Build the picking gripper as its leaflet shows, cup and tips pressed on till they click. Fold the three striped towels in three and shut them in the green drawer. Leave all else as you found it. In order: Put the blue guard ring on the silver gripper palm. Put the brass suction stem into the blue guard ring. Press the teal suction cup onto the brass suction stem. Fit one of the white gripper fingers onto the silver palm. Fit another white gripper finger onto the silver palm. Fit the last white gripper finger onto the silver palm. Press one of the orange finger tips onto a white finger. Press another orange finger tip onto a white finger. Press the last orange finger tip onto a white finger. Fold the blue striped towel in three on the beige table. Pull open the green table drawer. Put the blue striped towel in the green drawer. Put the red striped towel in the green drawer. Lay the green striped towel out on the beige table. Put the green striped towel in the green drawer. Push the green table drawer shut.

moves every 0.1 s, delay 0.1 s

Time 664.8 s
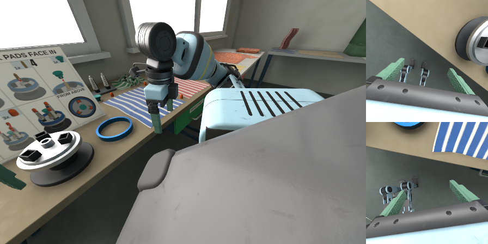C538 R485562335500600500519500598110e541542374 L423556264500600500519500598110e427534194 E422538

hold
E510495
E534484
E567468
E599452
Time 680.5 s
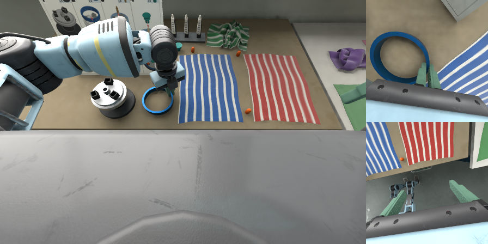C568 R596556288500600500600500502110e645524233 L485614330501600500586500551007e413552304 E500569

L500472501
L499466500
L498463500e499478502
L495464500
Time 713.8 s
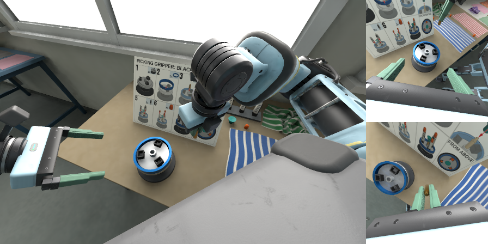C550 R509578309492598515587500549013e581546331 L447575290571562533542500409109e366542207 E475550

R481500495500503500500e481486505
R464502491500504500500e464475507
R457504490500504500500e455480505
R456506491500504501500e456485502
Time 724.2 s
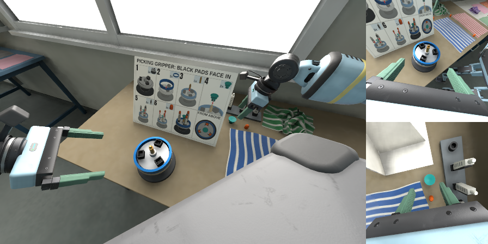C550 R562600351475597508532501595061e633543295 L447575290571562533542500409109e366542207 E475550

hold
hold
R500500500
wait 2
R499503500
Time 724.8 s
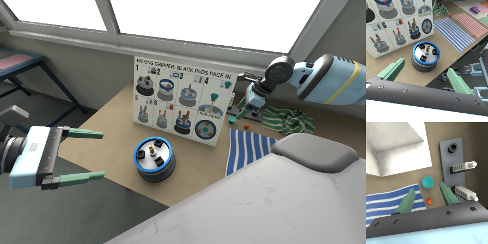C550 R561601353475597508531500595061e632544296 L447575290571562533542500409109e366542207 E475550

R498506501500499500497
R497510501
R497514501
R497517501
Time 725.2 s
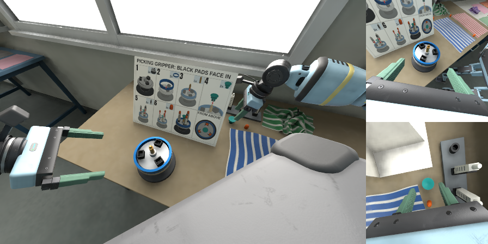C550 R560605353475597508530500595058e632545297 L447575290571562533542500409109e366542207 E475550

R497519502500500500496
R498518501
R499516501
R499512501
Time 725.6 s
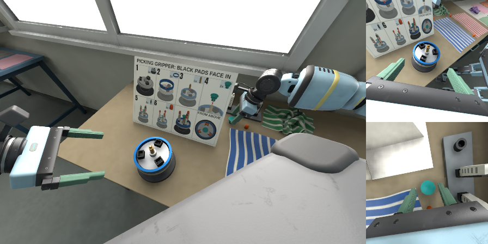C550 R559613353475597508530500595054e631546299 L447575290571562533542500409109e366542207 E475550

R500508500
hold
R500500500
Re500497501
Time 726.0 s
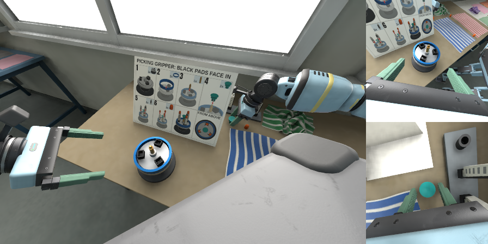C550 R559616354475597508530500595054e630547300 L447575290571562533542500409109e366542207 E475550

hold
R500500500
hold
R500500500500500499493
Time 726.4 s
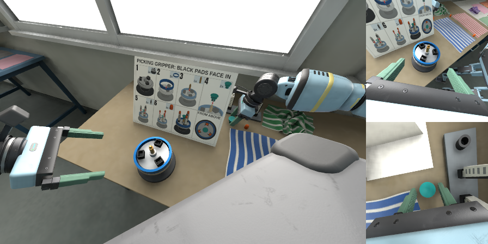C550 R559616354475597508530500595054e630547300 L447575290571562533542500409109e366542207 E475550

hold
R500500500500499500493
R500500500
R500500500500500500493
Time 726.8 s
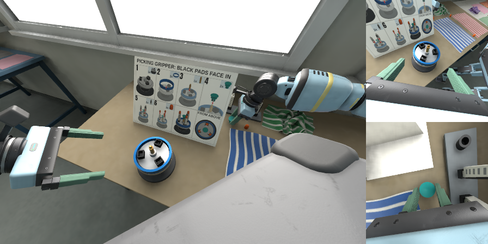C550 R559616354476597508529500596040e630547300 L447575290571562533542500409109e366542207 E475550

hold
R500500500500500500493
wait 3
R500496500
R501491499
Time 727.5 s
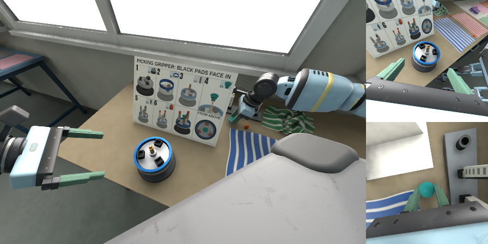C550 R559616354476597508529500596036e630547300 L447575290571562533542500409109e366542207 E475550

R501485499
R501480499
R502473498
R504469494499501500500
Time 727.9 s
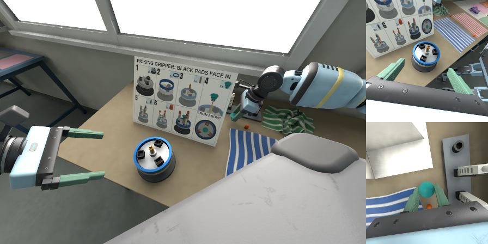C550 R560608353476597508530500596036e631545299 L447575290571562533542500409109e366542207 E475550

R507465487500504500500
R509465480500508500500
R506467476500510500500
R500472475499510500500
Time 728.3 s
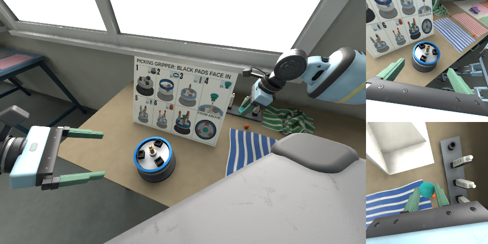C550 R563593346477597510538499593036e635542293 L447575290571562533542500409109e366542207 E475550

R488478478499512501500
R478483480500514501500
R471486481500515500500
R466488482499515500500
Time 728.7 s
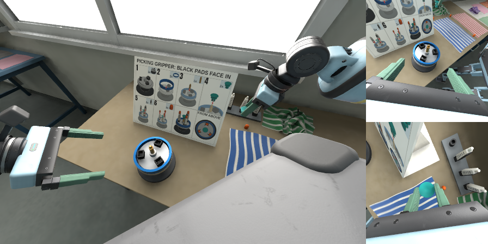C550 R557583337479597515555499584036e636541290 L447575290571562533542500409109e366542207 E475550

R464490483499515500500
R463491483500515501500e475498534
R461492483500512501500e471495535
R460493484500509500500e463495538
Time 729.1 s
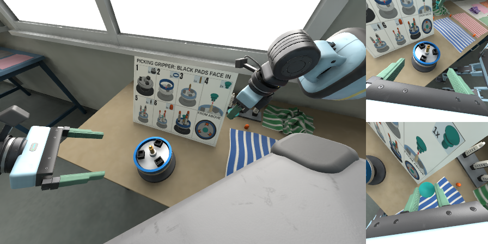C550 R541579329482597519572500569036e627541303 L447575290571562533542500409109e366542207 E475550

R459496485499508500500e460496537
R457498485500507501500
R457498485500507501500
R457498485500507500500
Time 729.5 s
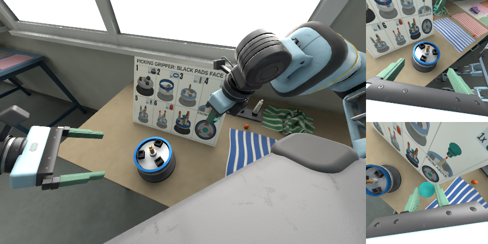C550 R523577322485597521580500560036e609539320 L447575290571562533542500409109e366542207 E475550

R456497485500507500500
R456498485500506501500e446493519
R457498485500506501500e446492514
R458497486500507500500e446492510
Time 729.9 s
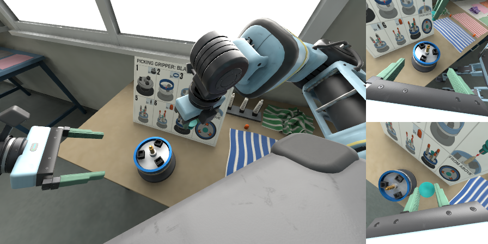C550 R504576315487597522586500552036e584537331 L447575290571562533542500409109e366542207 E475550

R458499485499506500500e446493505
R458501484500505501500
R463503483500503501500
R468505484
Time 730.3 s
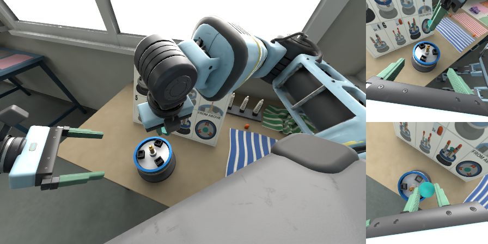C550 R485576308489597523590500544036e561534333 L447575290571562533542500409109e366542207 E475550

R474505487
R479504489
R485503492
R491502495
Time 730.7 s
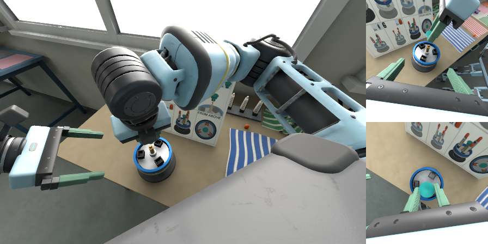C550 R475578302489597523590500544036e546534331 L447575290571562533542500409109e366542207 E475550

R496501498
hold
R500500500
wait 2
R500501500
R501503500
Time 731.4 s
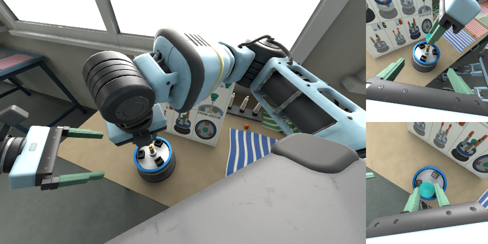C550 R473578301489597523590500544036e543534331 L447575290571562533542500409109e366542207 E475550

R502506500
R503507501
R502506501
R501504501
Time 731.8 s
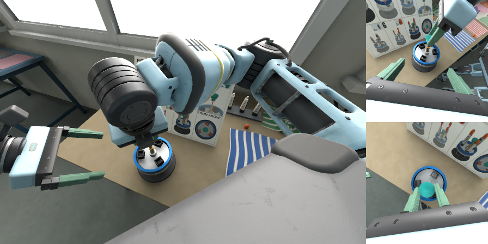C550 R474580301489597523590500544036e544536331 L447575290571562533542500409109e366542207 E475550

R501502500
hold
R500500500
hold
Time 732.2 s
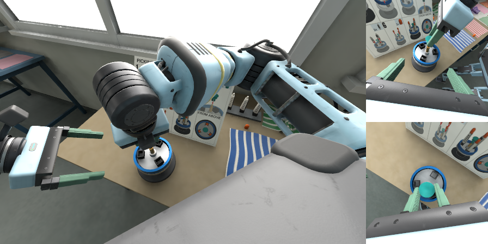C550 R474581301489597523590500544036e544536331 L447575290571562533542500409109e366542207 E475550

hold
hold
R500501500
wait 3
R500501499
R500502499
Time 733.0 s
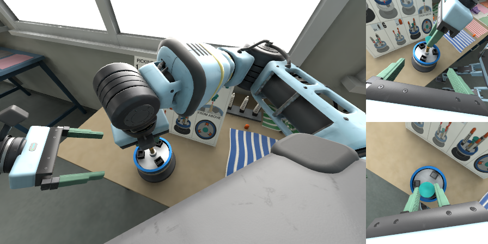C550 R474582301489597523590500544036e544537331 L447575290571562533542500409109e366542207 E475550

R500503500
R501504500
R501504500
hold
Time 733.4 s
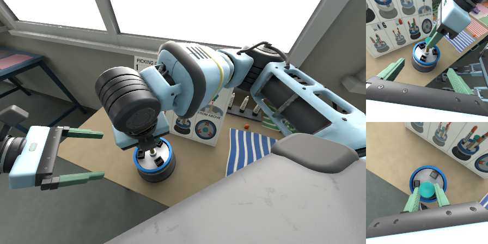C550 R474583301489597523590500544036e544537331 L447575290571562533542500409109e366542207 E475550

R500501500
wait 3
R500501500
R500502500
R500503500
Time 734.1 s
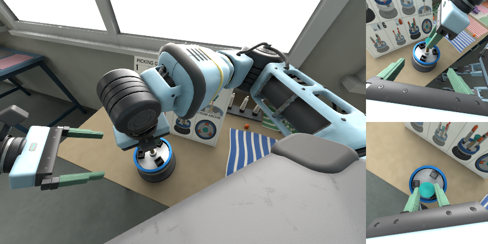C550 R474584301489597523590500544036e544538331 L447575290571562533542500409109e366542207 E475550

R500504500
R500505500
R500507500
R500508500500500499500
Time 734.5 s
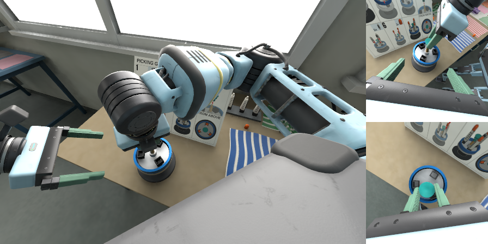C549 R474584301488597523590500544036e544538332 L447575290571562533542500409109e366542207 E475550

hold
R500508501
hold
hold
R500507501
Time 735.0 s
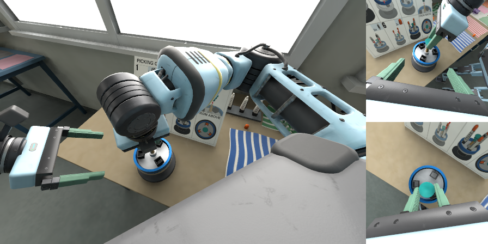C549 R474585301489596524590500544036e544538332 L447575290571562533542500409109e366542207 E475550

R500506501e501499500
R500504501
R500501501
R499499501
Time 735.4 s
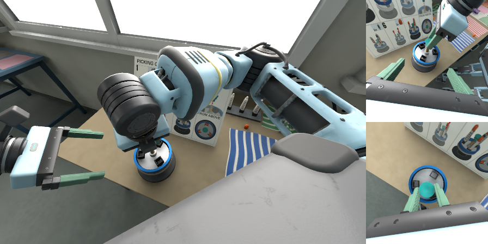C549 R474585301489597524590500544036e544538331 L447575290571562533542500409109e366542207 E475550

R499497501
R500496500
R500496500
hold
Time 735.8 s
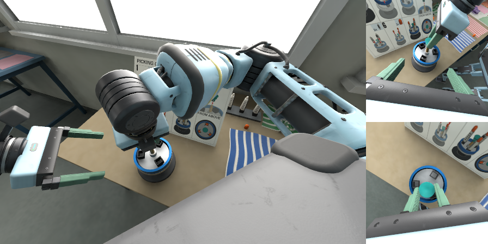C549 R474584301489597523590500544036e544537331 L447575290571562533542500409109e366542207 E475550

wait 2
R500501500
R500502500
R500503500
R500504500
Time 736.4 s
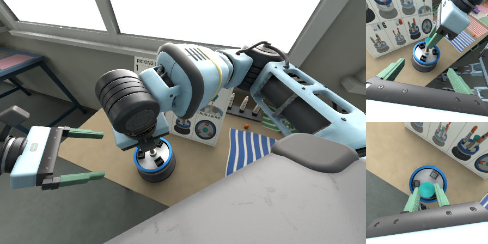C550 R474584301489597523590500544036e544537331 L447575290571562533542500409109e366542207 E475550

R500503500
R500502500
R500502500
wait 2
R500501501
R500500501
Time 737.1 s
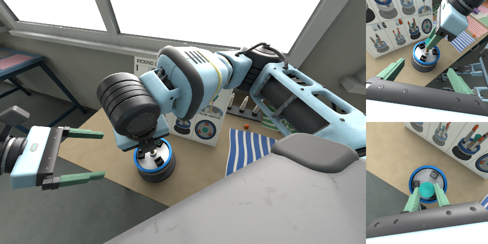C549 R474585301489597524590500544036e544538331 L447575290571562533542500409109e366542207 E475550

hold
R500500500
hold
hold
R500500500500500500518
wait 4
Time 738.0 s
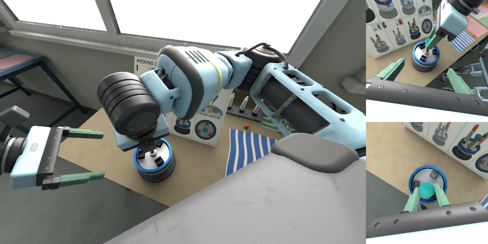C550 R474585301489597523590500544036e544538331 L447575290571562533542500409109e366542207 E475550

hold
hold
hold
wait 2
R500495500
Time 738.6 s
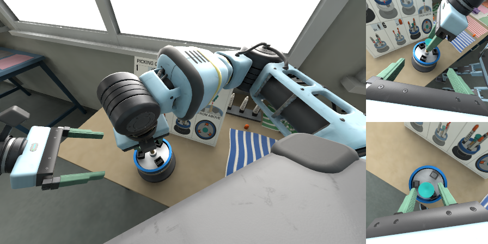C550 R474585301489597523590500544054e544538331 L447575290571562533542500409109e366542207 E475550

R500489500
R501481500
R504477502
R515481506499498500500
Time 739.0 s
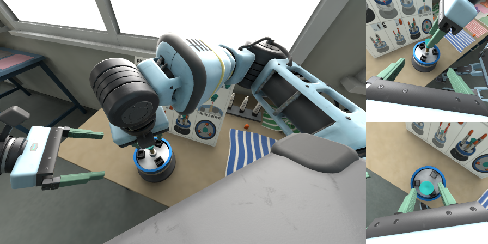C550 R474579302489597523590500544054e544535331 L447575290571562533542500409109e366542207 E475550

R527488510499497500497
R537494514499496499500
R541500515499495498500
R542502516499495499500e552504500
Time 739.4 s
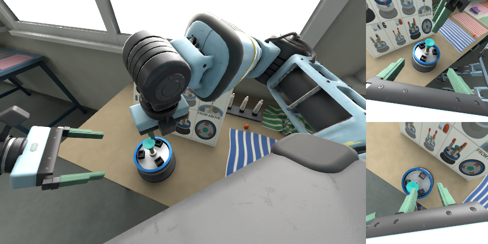C550 R487574307488597521588500548051e556534333 L447575290571562533542500409109e366542207 E475550

R543502516499495499500e554503496
R543502516499495499500
R542502516498495499497
R542502516498495498500
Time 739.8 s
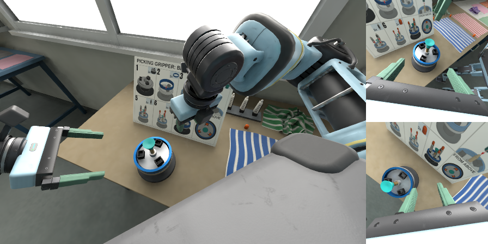C550 R506575314488597519583500555051e580536332 L447575290571562533542500409109e366542207 E475550

R542502516499495498500
R543502516499495499500
R543502516499495499497
R542502516499495499500
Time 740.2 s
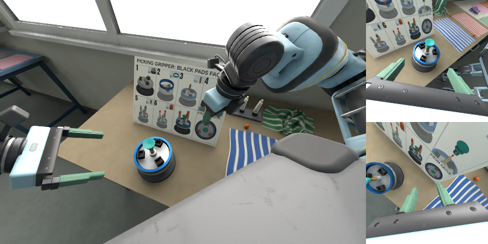C550 R525576321488598516579500562045e603539323 L447575290571562533542500409109e366542207 E475550

R542503517499495499500
R542503518499493498500
R541503519498491497497
R540503520498490497500
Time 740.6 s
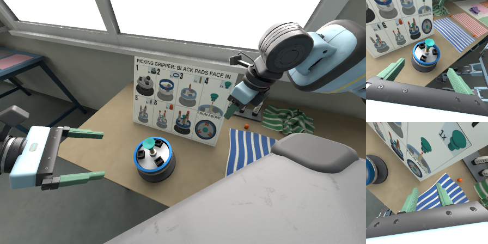C549 R543577329488599512572500569042e622541309 L447575290571562533542500409109e366542207 E475550

R540504521498489497500
R541504522498488497500
R540504522498488496497
R539504522498488496500
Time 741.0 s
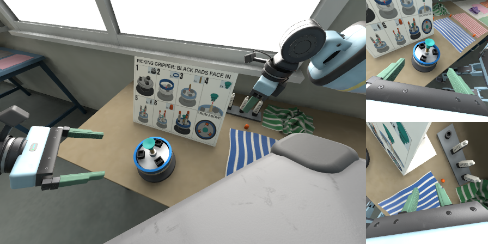C549 R561579339490599507559500581039e631541299 L447575290571562533542500409109e366542207 E475550

R538505523498488496500
R537507524499488497500
R535510526499489497500
R532513528499491496500
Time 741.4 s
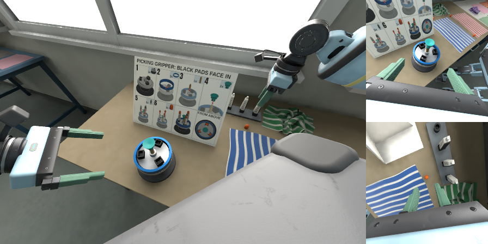C550 R577581349494600503543500590039e634541294 L447575290571562533542500409109e366542207 E475550

R527515529499492496497
R521515527499493497500
R517514523500495498500
R511510516500497498500
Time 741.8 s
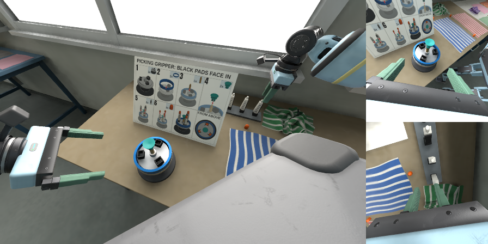C550 R588588361498600500533501594036e632542297 L447575290571562533542500409109e366542207 E475550

R507506510500498498500
R503503505
hold
hold
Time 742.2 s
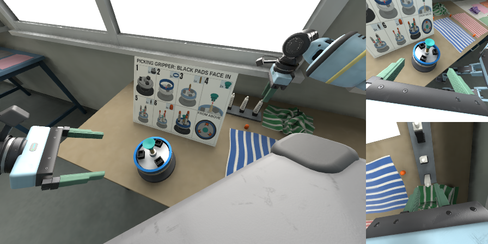C550 R591590365500600500530500595036e630543299 L447575290571562533542500409109e366542207 E475550

R500500500
hold
R500502500
R499505500500502500500
R499510501500503500500
R499513501500503500497
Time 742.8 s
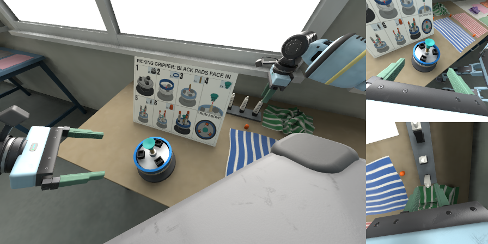C549 R591592365500600500532500595036e630543299 L447575290571562533542500409109e366542207 E475550

R499514501500504500500
R499515501500503500497
R500515500
R500514500
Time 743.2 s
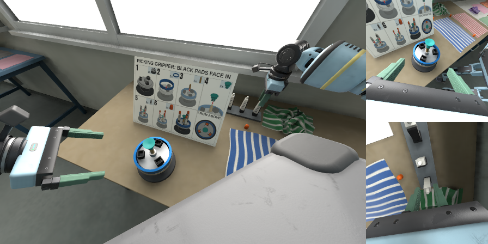C550 R591598366500600500536500593032e630544300 L447575290571562533542500409109e366542207 E475550

R501511500
R500506500
R500503500
hold
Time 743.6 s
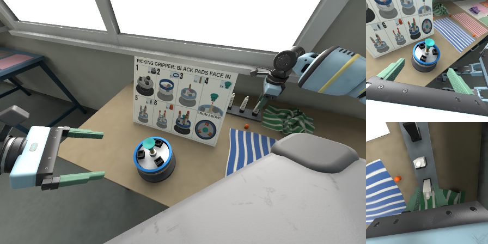C550 R591602366500600500536500593032e630545300 L447575290571562533542500409109e366542207 E475550

hold
hold
R500500500500500500493
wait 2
R500500500500500500493
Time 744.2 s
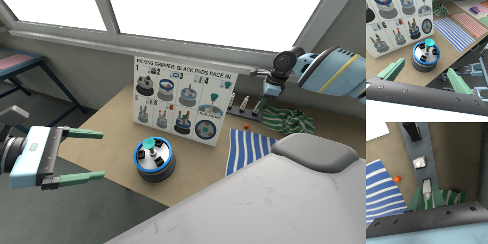C550 R591602366500600500536500593025e630545300 L447575290571562533542500409109e366542207 E475550

hold
R500500500500500500493
hold
hold
